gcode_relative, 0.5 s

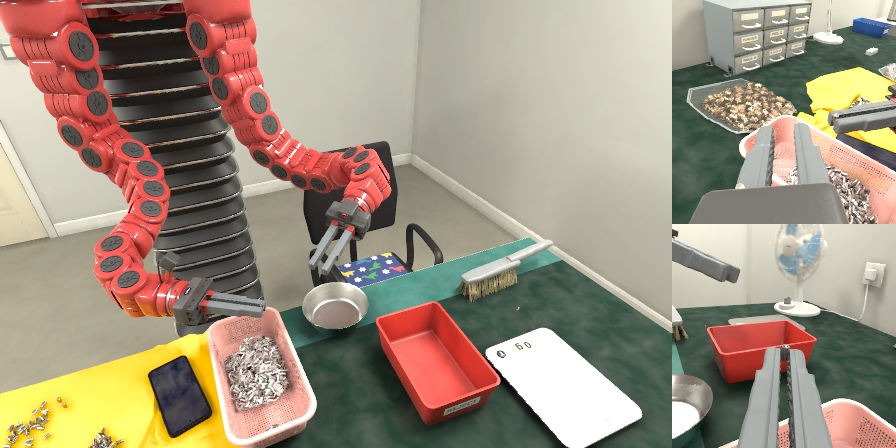R 612 89 179, 51 86 -5, 86 -51 -1, 6. L 603 214 230, 63 -73 -26, -71 -68 18, 15. Camera 1142 55 668, -80 29 -53, 36 93 -4

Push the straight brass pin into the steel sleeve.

T1 G91 G1 X-13.9 Y-21.2 Z-21.2 A-13.9 B11.6 C-7.1 S0.2
T2 G91 G1 X21.4 Y124.7 Z-2.0 A10.9 B22.0 C28.0 S14.8
